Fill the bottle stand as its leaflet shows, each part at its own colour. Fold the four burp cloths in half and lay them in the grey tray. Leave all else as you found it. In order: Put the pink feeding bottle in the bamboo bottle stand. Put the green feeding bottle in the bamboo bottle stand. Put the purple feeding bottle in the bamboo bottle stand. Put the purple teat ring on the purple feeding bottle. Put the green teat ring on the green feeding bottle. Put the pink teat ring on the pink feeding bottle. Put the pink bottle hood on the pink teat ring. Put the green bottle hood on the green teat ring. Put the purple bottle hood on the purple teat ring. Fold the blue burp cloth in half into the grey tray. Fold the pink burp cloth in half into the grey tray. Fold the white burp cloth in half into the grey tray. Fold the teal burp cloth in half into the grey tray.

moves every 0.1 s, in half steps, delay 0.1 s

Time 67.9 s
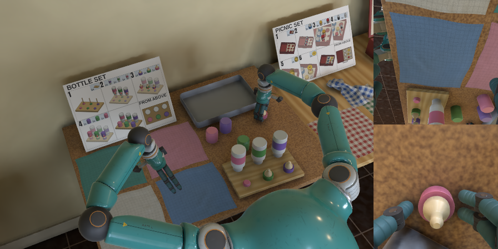C547 R565848589500600500452500412052t500465646i512534647m488534646e610782529 L466804476528595514456500590126t500575645i512426647m488426647e427755398

Rt500505500i500495500m500496500
Rt500505500i500495500m500496500
Rt500505500i500495500m500496500
Rt500505500i500495500m500496500
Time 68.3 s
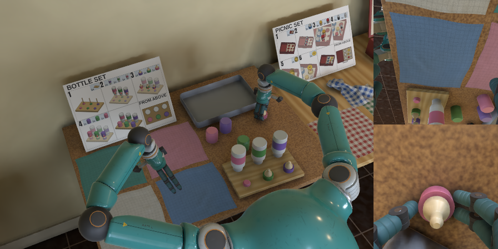C547 R566848589500600500452500412040t500471646i512528647m488528646e610782529 L466805476528595514456500590126t500575645i512426647m488426647e427755398

Rt500501500i500499500m500496501
Rm500496501
Rt500502499m500501500
Rt500509497i500494498m500496498
Rt500515495i500489497m500492497
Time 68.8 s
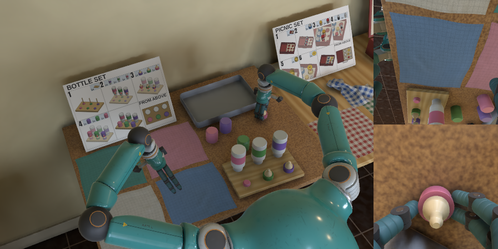C547 R566848589500600500452500412036t500472646i512527647m488525647e610782529 L466805476528595514456500590126t500575645i512426647m488426647e427755398

Rt500517495i500487497m500489497
Ri500486496m500489497
hold
Rm500488497
Ri500485496
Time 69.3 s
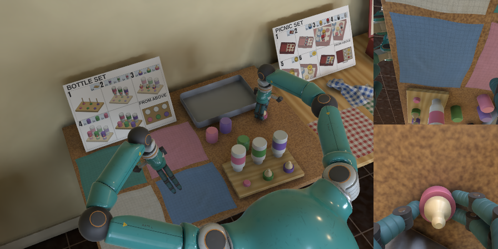C547 R566848589500600500452500412033t500475645i512526647m488524646e610782529 L466805476528595514456500590126t500575645i512426647m488426647e427755398

Rt500516495
hold
R500488500t500517494i500485496m500487496
R500468500
R499446498
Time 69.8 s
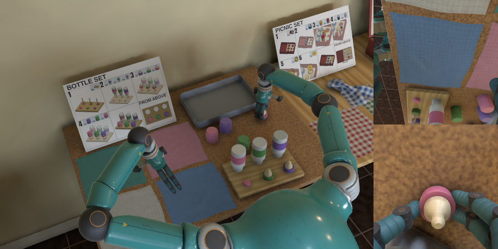C547 R566847589500600500452500412033t500475645i512526647m488524646e610782529 L466805476528595514456500590126t500575645i512426647m488426647e427755398

R499428498e498460496
R496424484
R489430461
R483440441
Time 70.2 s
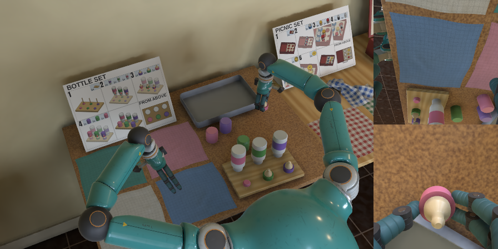C547 R565832586500600500452500412033t500475645i512526647m488524646e611774529 L466805476528595514456500590126t500575645i512426647m488426647e427755398

R480444431
R479446428
R480448427
R480450427499500498500
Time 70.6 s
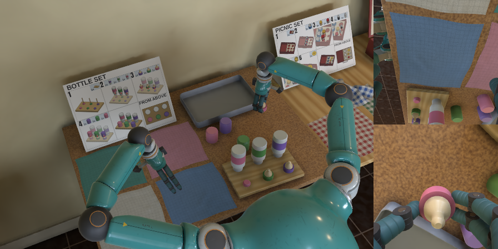C547 R560819571500600500452500412033t500475645i512526647m488524646e619766526 L466805476528595514456500590126t500575645i512426647m488426647e427755398

R480448427
R477456424500500500500
R477474420
R477488415e507480492
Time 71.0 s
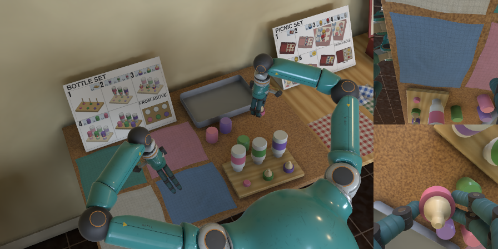C547 R555809555500600501452501412033t500475645i512526647m488524646e622761524 L466805476528595514456500590126t500575645i512426647m488426647e427755398

R478496413
R478500410
R477502411
R477500411
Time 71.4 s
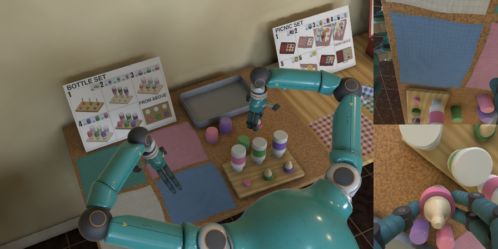C547 R550808535500600501452501412033t500475645i512526647m488524646e623757523 L466805476528595513456500590126t500575645i512426647m488426647e427755398

R477500411
R477500411
R477500411500500500500
R477502411e466478495
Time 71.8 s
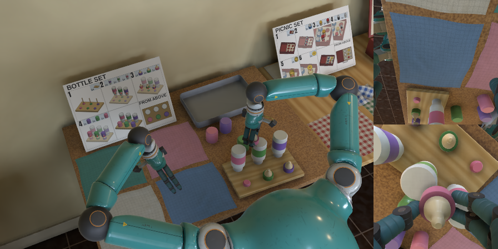C547 R545808515500600500452500412033t500475645i512526647m488524646e620755522 L467805476528595513456500590126t500575645i512426647m488426647e427755398

R478504413
R479516421
R483532437
R488548459
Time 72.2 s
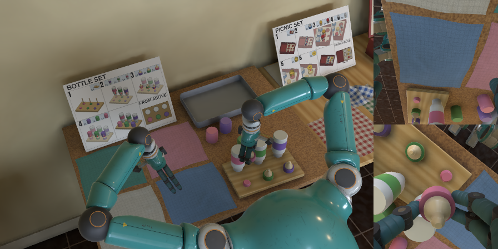C547 R540811497500600501452501412033t500475645i512526647m488524646e611751522 L466804476528595514456500590126t500575645i512426647m488426647e427755398

R495558482
R498556496
R500548500
R500534500
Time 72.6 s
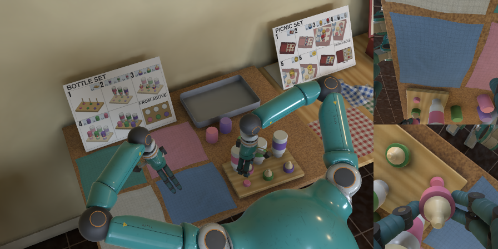C547 R539823493500600500452500412033t500475645i512526647m488524646e606755524 L467804476528595514456500590126t500575645i512426647m488426647e427755398

hold
hold
hold
R500500500
R500504500
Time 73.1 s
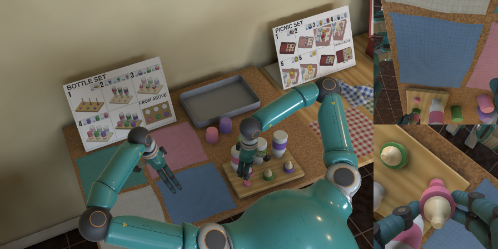C547 R539826493500600500452500412033t500475645i512526647m488524646e606757524 L466804476528595514456500590126t500575645i512426647m488426647e427755398

R500520500
R498536501
R498546501
R500548500e492520506
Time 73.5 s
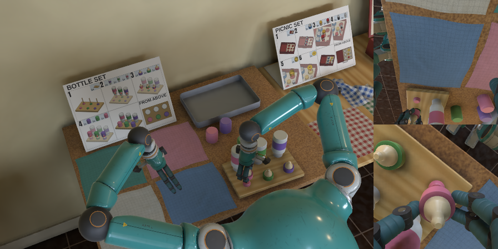C547 R539831493500600500452500412033t500475645i512526647m488524646e605760525 L466805476528595514456500590126t500575645i512426647m488426647e427755398

R500544500e494516505
R500538500
R500530500
R502524499
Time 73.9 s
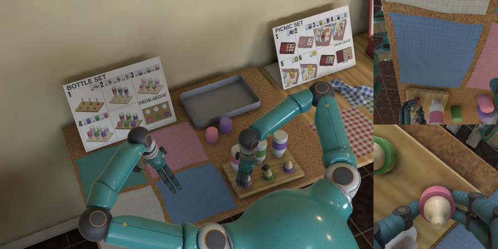C547 R539841493500600500452500412033t500475645i512526647m488524646e603764526 L466804476528595514456500590126t500575645i512426647m488426647e427755398

R500516500
R500510500
R500506500
hold
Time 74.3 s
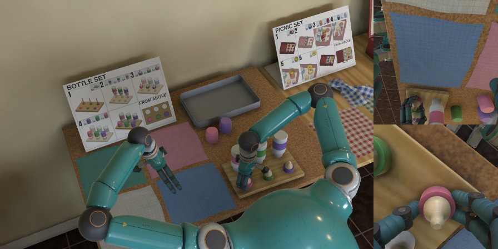C547 R539843493500600500452500412032t500475645i512526646m488524646e602766527 L467804476528595514456500590126t500575645i512426647m488426647e427755398

hold
R500500500
R500498500
hold
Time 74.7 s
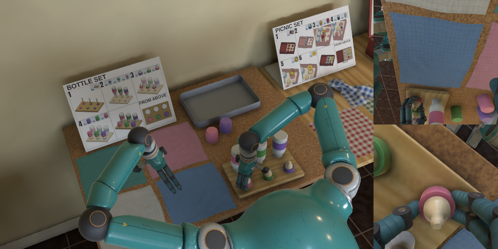C547 R539843493500600500452500412032t500475645i512526646m488524646e603766527 L467805476528595514456500590126t500575645i512426647m488426647e427755398

hold
Rt500508498i500492498m500494498
Rt500499500i500499500m500499500
Rt500499500i500501500m500501500
Rt500498500i500503500m500503500
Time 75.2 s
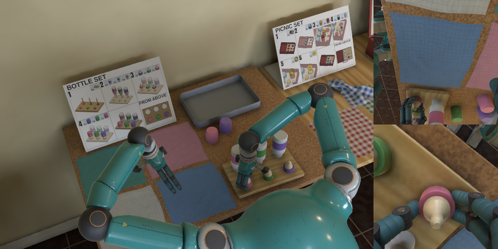C547 R539843493500600500452500412034t500474645i512526646m488524646e602766527 L466804476528595514456500590126t500575645i512426647m488426647e427755398

Rt500497500i500504500m500504500
Rt500492500i500508500m500509500
Ri500506500
hold
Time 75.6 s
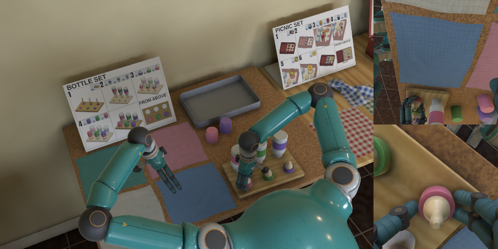C547 R539843493500600500452500412043t500469646i512531647m488529646e602766527 L466804476528595514456500590126t500575645i512426647m488426647e427755398

hold
hold
Rt500499500m500501501
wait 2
R500478500t500492500i500508500m500508500
R500454500
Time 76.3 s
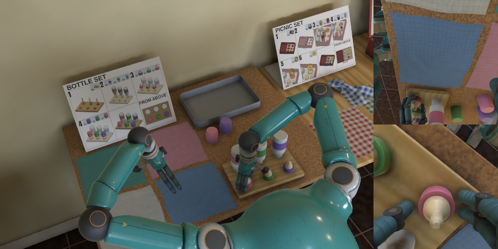C547 R539843493500600500452500412053t500464645i512534647m488535647e602766527 L466804476528595514456500590126t500575645i512426647m488426647e427755398

R500434500i500507500
R500422500t500497500
R500412500e513448482
R500410500e515448481
